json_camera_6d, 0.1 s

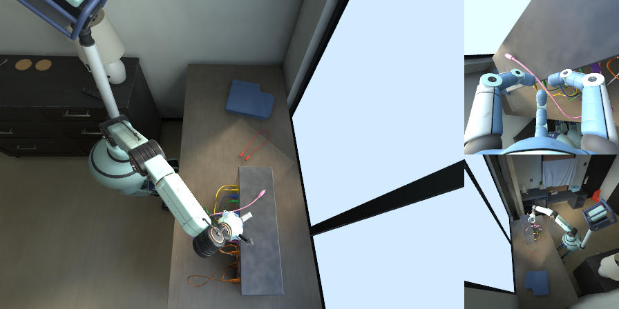R 38 259 901, 43 -1 91, -76 54 36, 24, tips 0 -20 133, 17 10 132, -17 10 133. Base. Camera 1208, 5 -45 -89
{"arm": {"position": [0.038, 0.259, 0.901], "rotation": [0.494, 0.840, -0.226, -0.758, 0.543, 0.360], "gripper": 0.024, "thumb": [0.000, -0.020, 0.133], "index": [0.017, 0.010, 0.132], "middle": [-0.017, 0.010, 0.133]}, "base": [0.000, 0.000, 0.000]}

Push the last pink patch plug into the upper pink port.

{"arm": {"position": [0.072, 0.220, 0.917], "rotation": [0.618, 0.749, -0.237, -0.687, 0.662, 0.301], "gripper": 0.024, "thumb": [0.000, -0.019, 0.133], "index": [0.017, 0.010, 0.133], "middle": [-0.017, 0.010, 0.133]}, "base": [0.000, 0.000, 0.000]}
